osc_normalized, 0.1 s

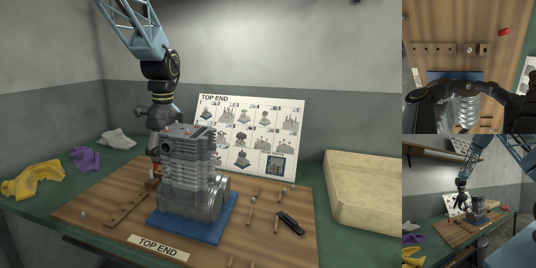R 706 -10 129, 0 0 -100, 100 7 0, 19, tips 0 -22 158, 30 124 157, 0 20 160, -30 122 159. Base. Camera 204 -407 442, 82 45 -35, 48 -88 -1

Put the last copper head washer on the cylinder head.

[-0.003, -0.001, -0.153, 0.000, 0.000, 0.000, 0.75, 0.000, 0.000, 0.000, 0.000, 0.000, 0.000, 0.000, 0.000, 0.000, 0.000, 0.000, 0.000, 0.000, 0.000, 0.000]
